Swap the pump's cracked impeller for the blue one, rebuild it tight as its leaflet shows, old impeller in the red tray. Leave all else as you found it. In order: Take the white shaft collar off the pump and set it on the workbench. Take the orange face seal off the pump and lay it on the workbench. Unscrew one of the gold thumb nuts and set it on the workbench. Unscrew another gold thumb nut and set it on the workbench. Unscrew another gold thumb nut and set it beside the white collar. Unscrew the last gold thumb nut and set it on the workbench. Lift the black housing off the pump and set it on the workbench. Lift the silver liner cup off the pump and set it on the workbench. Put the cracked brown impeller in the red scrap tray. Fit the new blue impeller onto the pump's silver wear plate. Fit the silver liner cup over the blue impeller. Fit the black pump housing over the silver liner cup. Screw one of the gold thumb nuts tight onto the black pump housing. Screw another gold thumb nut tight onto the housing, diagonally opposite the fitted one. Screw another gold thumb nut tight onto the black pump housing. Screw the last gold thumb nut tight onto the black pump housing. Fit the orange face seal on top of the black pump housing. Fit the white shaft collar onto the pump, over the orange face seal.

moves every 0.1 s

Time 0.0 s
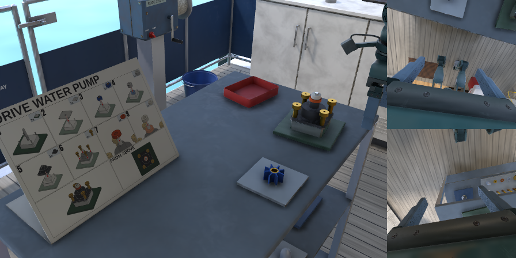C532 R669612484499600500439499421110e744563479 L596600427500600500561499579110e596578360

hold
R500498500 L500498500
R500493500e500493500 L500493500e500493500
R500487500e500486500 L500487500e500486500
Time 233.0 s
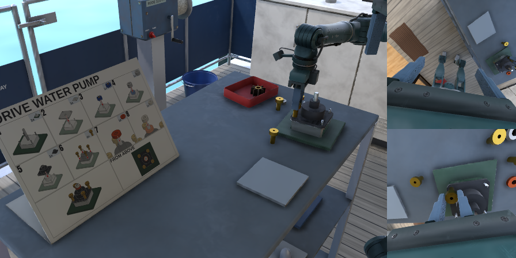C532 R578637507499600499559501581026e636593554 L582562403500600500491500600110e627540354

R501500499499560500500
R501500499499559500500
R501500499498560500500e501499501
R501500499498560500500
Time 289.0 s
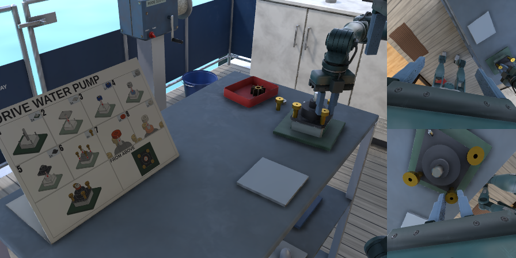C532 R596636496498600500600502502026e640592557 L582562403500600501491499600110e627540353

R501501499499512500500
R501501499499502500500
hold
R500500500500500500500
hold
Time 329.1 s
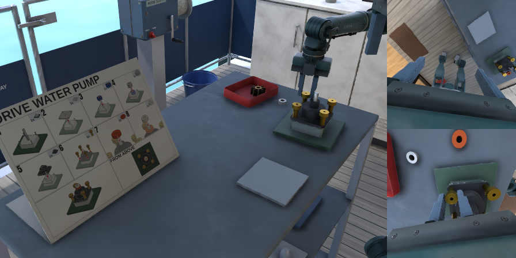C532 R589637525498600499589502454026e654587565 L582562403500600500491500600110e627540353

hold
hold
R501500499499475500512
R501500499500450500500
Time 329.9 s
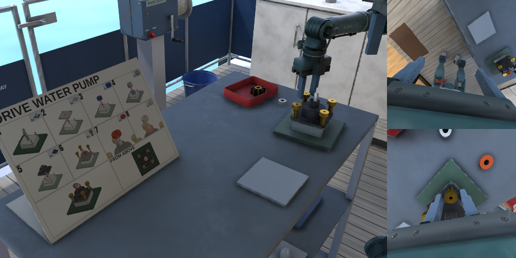C532 R590637524499600499586502552038e654587564 L582562403500600500491500600110e627540353

R500500500500440500500
R500500500500441501500
R500500500500440501500e501495501
R500500500501440500500
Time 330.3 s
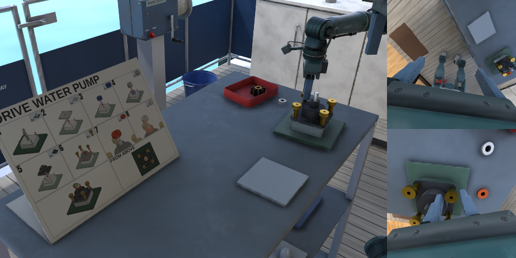C532 R590637524498600499513501599038e654587565 L582562403500600500491500600110e627540353

R500500500501441500500
R500500500500441500500
R500500501500440501500
R500500500500440501500
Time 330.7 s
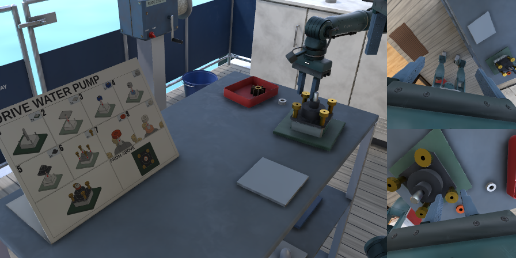C532 R590637524498600499431499572038e655586565 L582562403500600500491500600110e627540353

R500500500501441500500
R500500500501441500500
R500500500500440500500
R500500500500440500500
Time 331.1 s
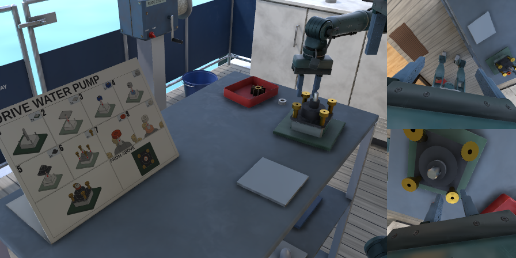C532 R590637524498600499400498491038e655586565 L582562403500600500491500600110e627540353

R500500500500440500500
R500500500501441500500
R500500500501441501500
R500499499500440501500
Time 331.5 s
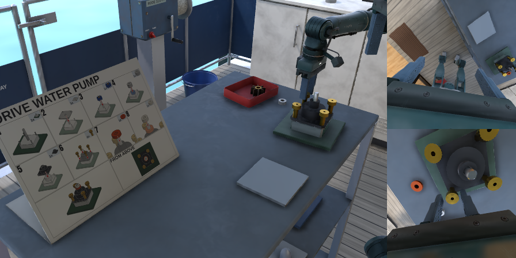C532 R590637524498600499444498417038e655586565 L582562403500600500491500600110e627540353

R500499500500440500500e499496500
R500500500501445500478
R499500500501465500500
R500501500500487500500
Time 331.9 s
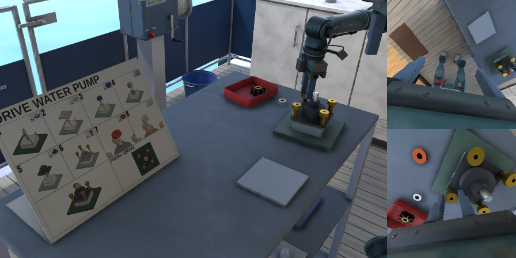C532 R590637524498600499515499401027e654586565 L582562403500600500491500600110e627540353

hold
R500500500500504500500
R500500500500525500500
R500500500499548500500
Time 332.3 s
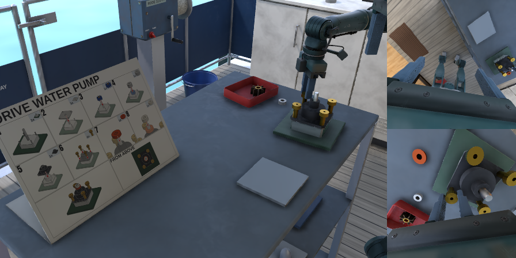C532 R590637524498600499502499400026e655586565 L582562403500600500491500600110e627540353

R500500500499558499500
R500500500499560500500
R500500500499560500500
R500500501499560500500
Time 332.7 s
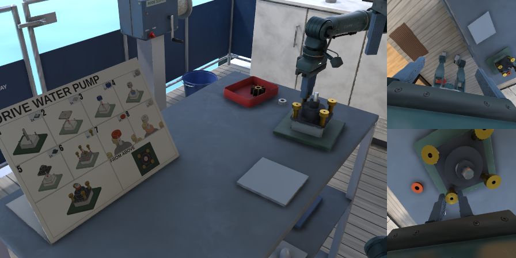C532 R589637524498600499424498435026e654586565 L582562403500600501491499600110e627540353

R500500501499559500500
R501500501499560500500
R501500501499560500500
R501500501499560500500
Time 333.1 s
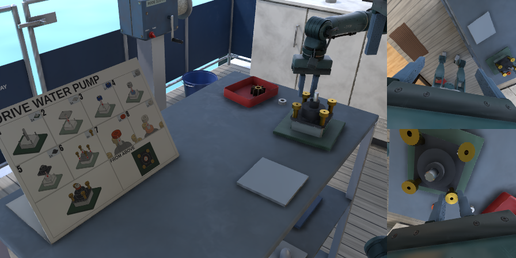C532 R589637524498600499402498518026e654587564 L582562403500600501491499600110e627540353

R501501501500560500500e501496501
R502501501500560499500
R502501501499560499500
R502501501499560499500
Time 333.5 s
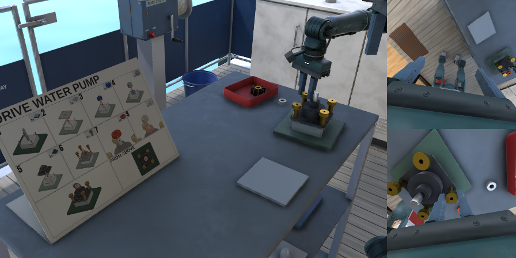C532 R589637524498600499453500588026e654586565 L582562403500600501491499600110e627540353

R503501501499559499500
R503501500499560499500
R503501500499560499500
R503501500498560499500
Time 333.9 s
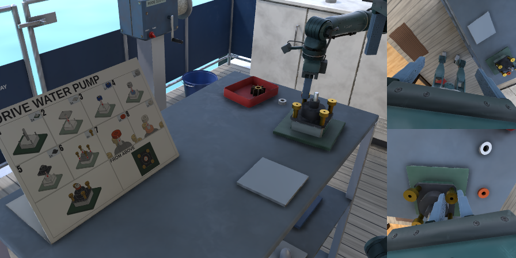C532 R589637524497600500539501592026e654587565 L582562403500600500491500600110e627540353

R503501499498560499500
R503501499498559499500
R502501499498560499500
R502501499498560499500
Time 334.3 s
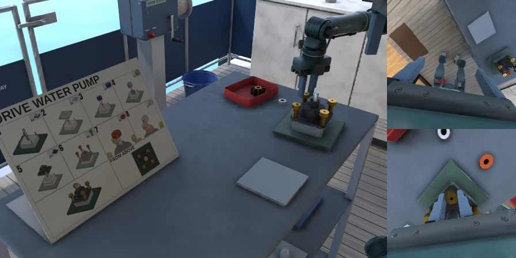C532 R589637525498600499596502526026e654587565 L582562403500600500491500600110e627540353

R502501499499559499500
R502501499499555499500
R501500499499535499500
hold
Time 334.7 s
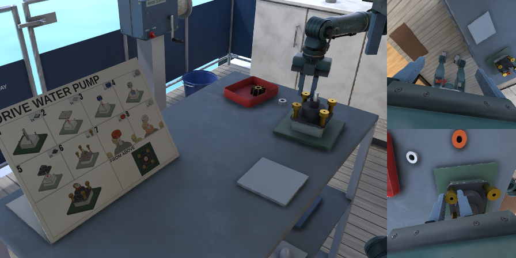C532 R589637525498600499589501454026e654588564 L582562403500600500491500600110e627540353

hold
hold
R501500499500475500512
R501500499500450500500e499495500
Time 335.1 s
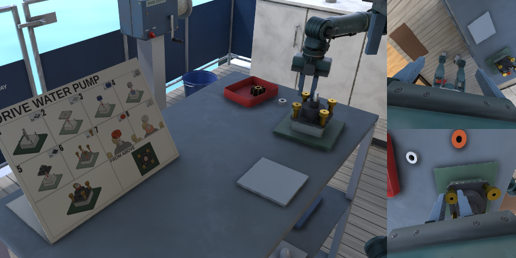C532 R589637525498600499594502465026e654588564 L582562403500600500491500600110e627540353

R501500499500441500500
R500500500500441500500
R500501500500440500500
R499500500501440500500
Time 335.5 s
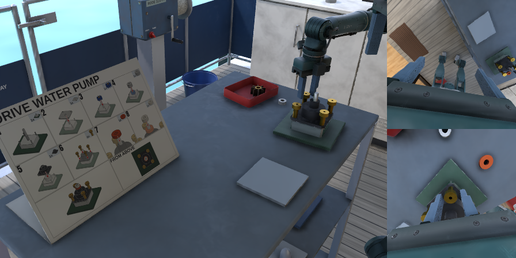C532 R590637524499600498586502551038e654587565 L582562403500600500491500600110e627540353

R499499500501440501500
R500500500500441501500
R500500500500441500500
R500500500501440500500
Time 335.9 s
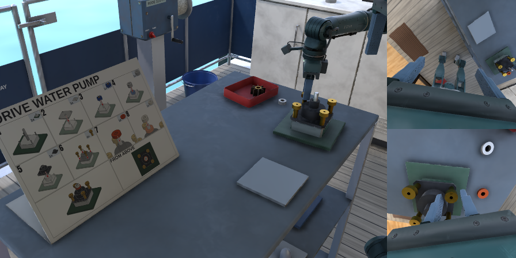C532 R590637524499600499514501599038e654587564 L582562403500600500491500600110e627540353

R500500500501440501500
R500500500500441501500
R500500500500441500500
R500500500501440500500
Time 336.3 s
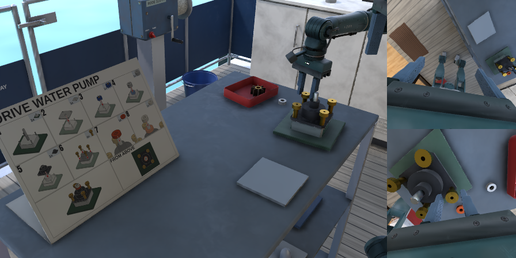C532 R590637524498600499431500572038e654587565 L582562403500600500491500600110e627540353

R500500500501441500500
R500500500500441500500
R500500500500441500500
R500500500501441501500e501496501
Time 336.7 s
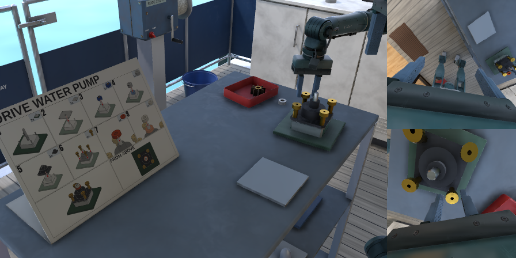C532 R589637524498600499400498492038e654587564 L582562403500600500491500600110e627540353

R500500500501440501500
R500500500500440500500
R500500500500440500500
R499500500501440500500
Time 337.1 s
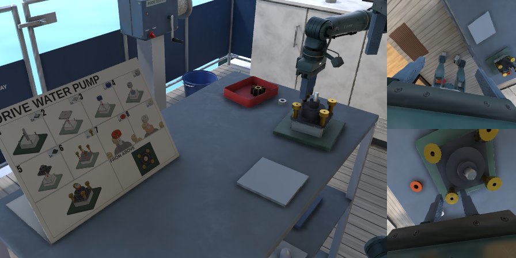C532 R589637524498600498445498417038e655586565 L582562403500600500491500600110e627540353

R500500499501441500500
R500500499500445500478
R500500500500466500500
R500500501500488500500
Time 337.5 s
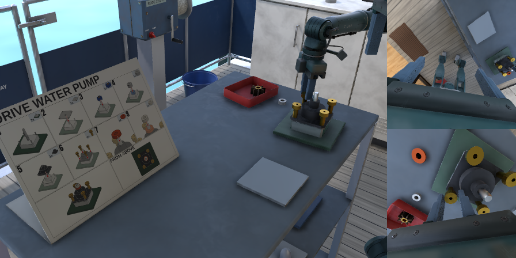C532 R589637524498600499515499401027e654586565 L582562403500600500491500600110e627540353

hold
R500500499500504500500
R500500499500525500500
R500500499500547500500
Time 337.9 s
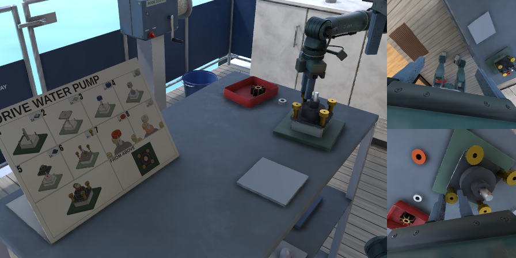C532 R589637524498600499501499400026e654586565 L582562403500600500491500600110e627540353

R500500499499557500500
R500500499499559500500
R500500499499560500500e499496500
R500500499499560500500
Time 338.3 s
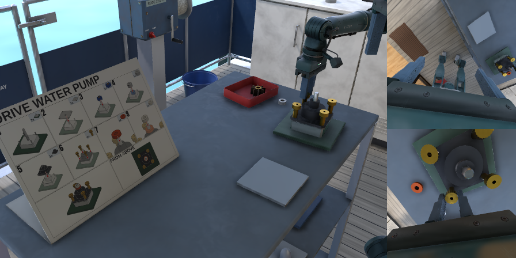C532 R589637524498600500424498435026e654586565 L582562403500600500491500600110e627540353

R500500499499559500500
R500500499498559500500
R500500500498560500500
R501500500499560500500
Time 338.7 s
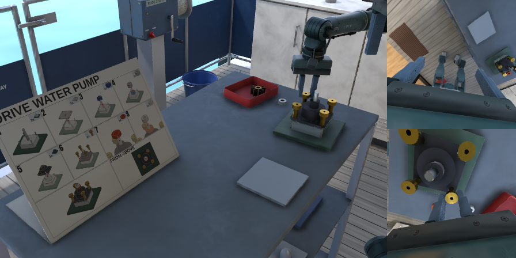C532 R589637524499600499402499519026e654586564 L582562403500600500491500600110e627540353

R501501500500560500500
R501501499500560500500
R501501499499560500500
R501501499499559500500
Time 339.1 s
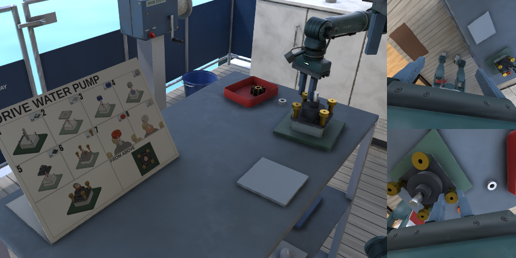C532 R589637524498600499453500589026e654587564 L582562403500600500491500600110e627540353

R501501499499560500500
R501501499499560499500
R501501499499560499500
R501501499499559499500
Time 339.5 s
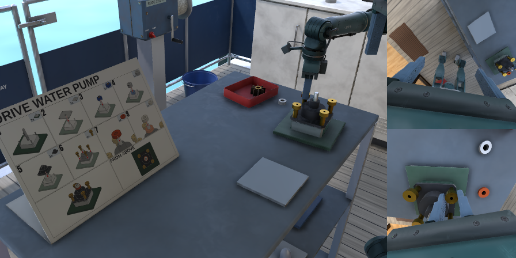C532 R589637524498600500541501591026e654587564 L582562403500600500491500600110e627540353

R501501499498559500500
R501501499498560500500e500497500
R501501498498559500500
R501501498498560500500
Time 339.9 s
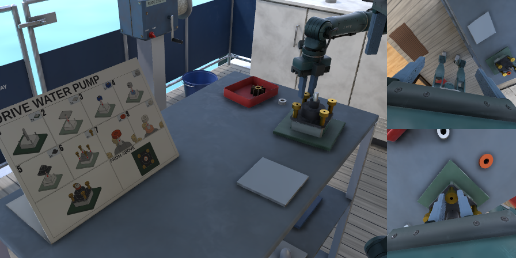C532 R589637524498600499596502526026e654587564 L582561403500600500491500600110e627540353

R501501498499560500500
R501501499499556500500
R501501499499535500500
hold
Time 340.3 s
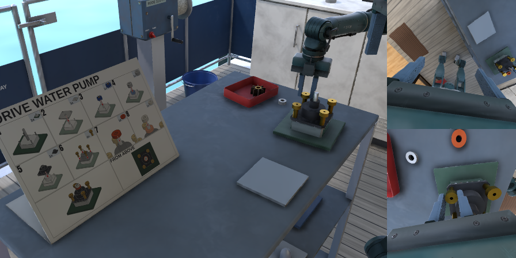C532 R589637524498600499589501454026e654587564 L582562403500600500491500600110e627540353

hold
hold
R500500500500500500500
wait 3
R500500499499475500512
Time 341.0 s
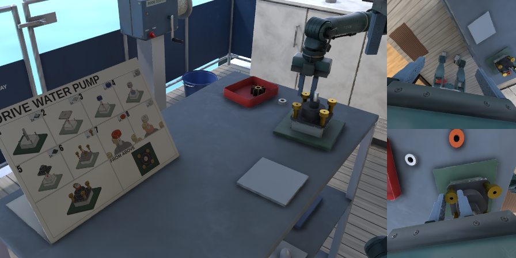C532 R589637524498600499590501456028e654587564 L582562403500600500491500600110e627540353

R501500499500450500500
R501500500501440500500
R500500500501440500500
R499500500500440500500
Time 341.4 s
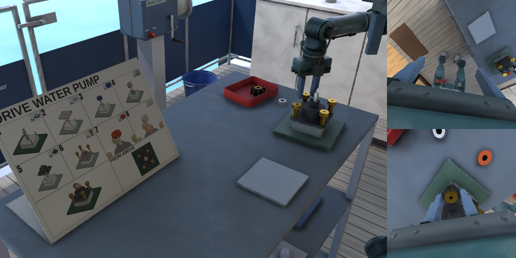C532 R589637524499600499591502541038e654587564 L582562403500600500491500600110e627540353

R500500500500440500500
R500500500500440501500
R500500500501440501500
R500500500501441501500
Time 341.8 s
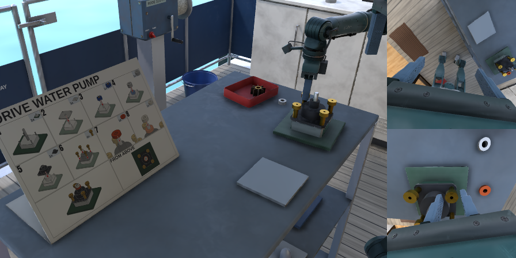C532 R589637524498600499524501597038e654587564 L582562403500600500491500600110e627540353

R500501500500440500500
R500500500500440500500
R500500500501440500500
R500500500501440501500
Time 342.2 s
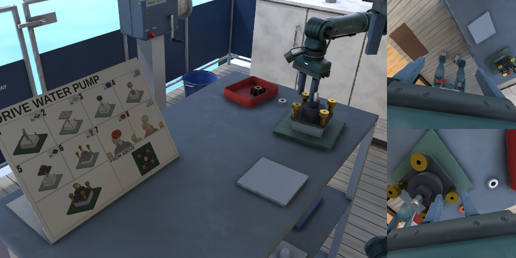C532 R589637524498600499439500580038e654588564 L582562403500600500491500600110e627540353

R500500500500441500500e501496501
R500500500500441500500
R500500500501440501500
R500500500501440501500
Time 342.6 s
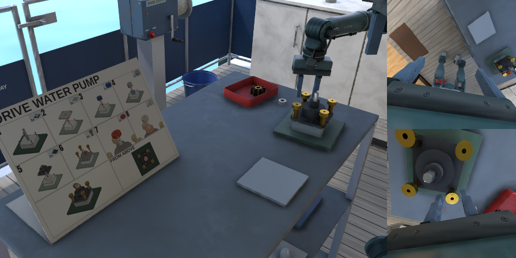C532 R589637524498600499400498502038e654587565 L582562403500600500491500600110e627540353

R500500500500441500500
R500500500500440500500
R500500500501440500500
R500500500501441500500
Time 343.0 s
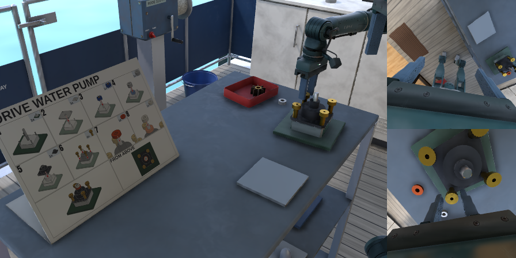C532 R590637524498600499436498424038e654587565 L582562403500600500491500600110e627540353

R500500500501440500500
R500500500500440500500
R500500500500444500478
R500500500500465501500
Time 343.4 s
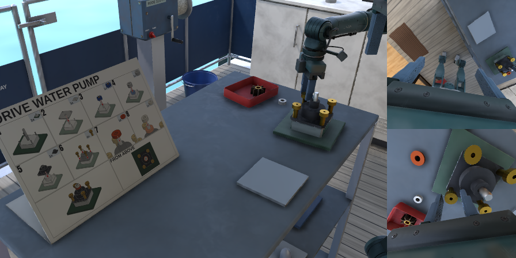C532 R590637524498600498513499401033e654587564 L582562403500600500491500600110e627540353

hold
R500500500500498500500
hold
hold
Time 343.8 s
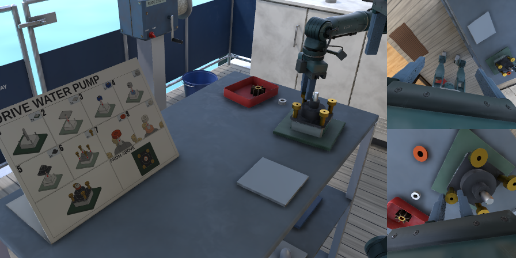C532 R589637524498600498518499402026e655587565 L582562403500600500491500600110e627540353

R500500499500504500500
R500500499500523500500
R500500499500543500500
R500500499499552499500e499498500
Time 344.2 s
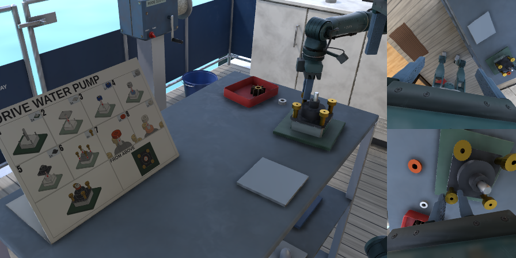C532 R589637524498600499475498403026e655587565 L582562403500600500491500600110e627540353

R500500499499553499500
R500500499499553500500
R500500500499554500500
R500500500499554500500
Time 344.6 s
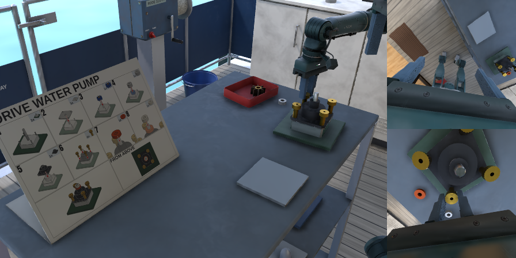C532 R589637524498600499413498451026e654587564 L582562403500600500491500600110e627540353

R500500500499554500500
R500500500499554500500
R500500500499554500500
R501500500500554500500
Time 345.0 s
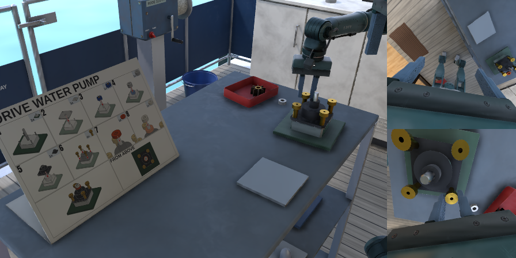C532 R589637524498600499404498529026e654587564 L582562403500600500491500600110e627540353

R501500500500554500500
R501500500499554500500
R501500500499553500500
R501500500499553499500e499497500
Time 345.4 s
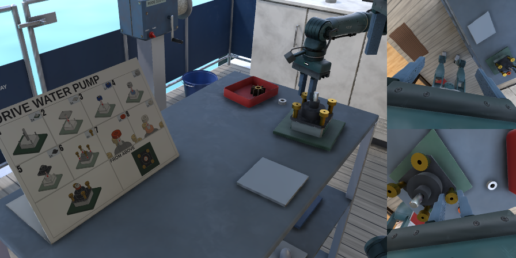C532 R589637524498600499454500589026e654588564 L582562403500600500491500600110e627540353

R502500500499554499500
R502500499499554499500
R502500499499552499500
R502500499499545499500
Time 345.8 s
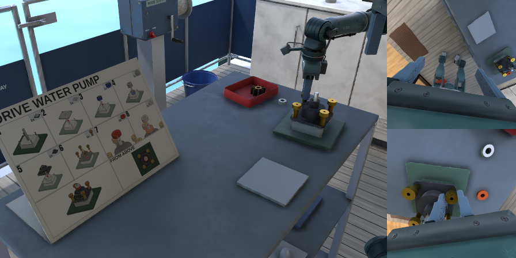C532 R589637524498600500531501595026e654587564 L582562403500600500491500600110e627540353

R502500499499537499500
R502500499499534499500
R502500499498533500500
R502500498498533500500
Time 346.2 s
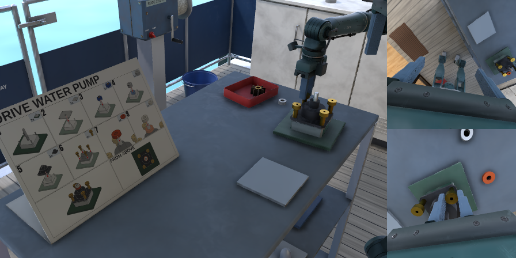C532 R589637524498600499574502568026e654587564 L582562403500600500491500600110e627540353

R502500498499533500500
R501500498499533499500
R501500498499532500500
R500500500500499500500
